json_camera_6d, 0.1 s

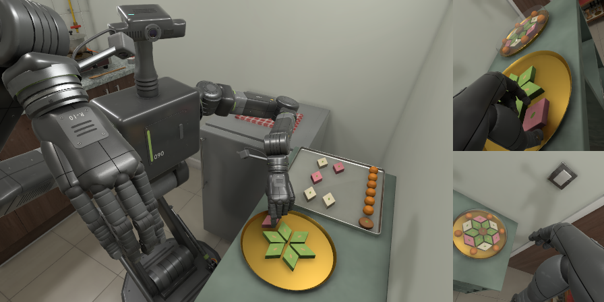R -126 75 338, -2 82 57, 75 39 -53, 96, tips 15 -12 123, 21 106 124, 4 106 125, -13 107 122, -28 104 102. L 137 200 818, -2 92 40, 1 -40 92, 27, tips 14 -18 124, 15 -76 125, 6 -44 68, -10 -41 60, -22 -41 54. Base. Camera 655, 2 -82 -57
{"right": {"position": [-0.126, 0.075, 0.338], "rotation": [0.656, -0.418, 0.628, 0.755, 0.385, -0.531], "gripper": 0.096, "thumb": [0.015, -0.012, 0.123], "index": [0.021, 0.106, 0.124], "middle": [0.004, 0.106, 0.125], "ring": [-0.013, 0.107, 0.122], "little": [-0.028, 0.104, 0.102]}, "left": {"position": [0.137, 0.200, 0.818], "rotation": [-1.000, -0.017, -0.001, 0.006, -0.400, 0.917], "gripper": 0.027, "thumb": [0.014, -0.018, 0.124], "index": [0.015, -0.076, 0.125], "middle": [0.006, -0.044, 0.068], "ring": [-0.010, -0.041, 0.060], "little": [-0.022, -0.041, 0.054]}, "base": [0.000, 0.000, 0.000]}

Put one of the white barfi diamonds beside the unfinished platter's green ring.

{"right": {"position": [-0.126, 0.074, 0.339], "rotation": [0.656, -0.417, 0.629, 0.755, 0.386, -0.531], "gripper": 0.096, "thumb": [0.015, -0.012, 0.123], "index": [0.021, 0.106, 0.124], "middle": [0.004, 0.106, 0.125], "ring": [-0.013, 0.107, 0.122], "little": [-0.028, 0.104, 0.102]}, "left": {"position": [0.136, 0.202, 0.811], "rotation": [-1.000, -0.020, -0.003, 0.004, -0.336, 0.942], "gripper": 0.028, "thumb": [0.014, -0.017, 0.124], "index": [0.015, -0.075, 0.125], "middle": [0.006, -0.044, 0.073], "ring": [-0.010, -0.041, 0.064], "little": [-0.022, -0.039, 0.058]}, "base": [0.000, 0.000, 0.000]}
